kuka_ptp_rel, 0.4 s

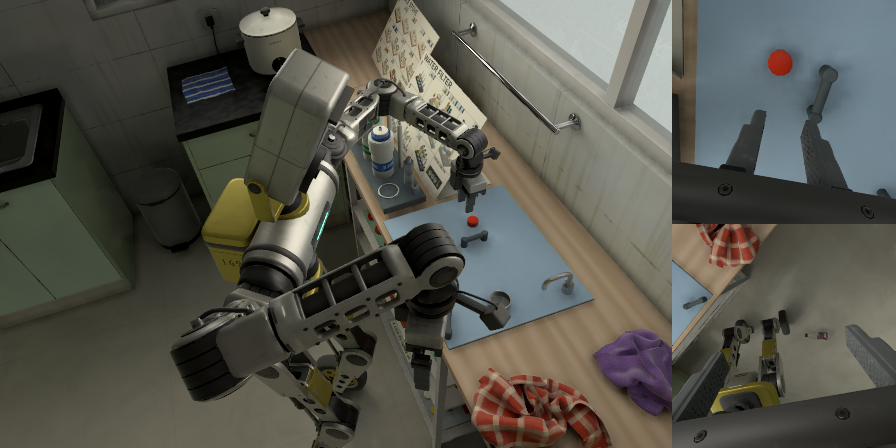R joints -16 138 43 92 -42 102 -147, 368 -270 479, 0 0 -100, 0 -100 0, 110. L joints 60 77 -68 110 -98 85 65, 380 372 125, 0 0 -100, 54 -84 0, 34. Torso joints 446. Base. Camera 412 -639 1158, -26 63 -74, 96 26 -12

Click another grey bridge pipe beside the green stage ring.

L: PTP_REL {A1 0.06, A2 -9.74, A3 -5.34, A4 -6.95, A5 -4.88, A6 -3.64, A7 3.09}
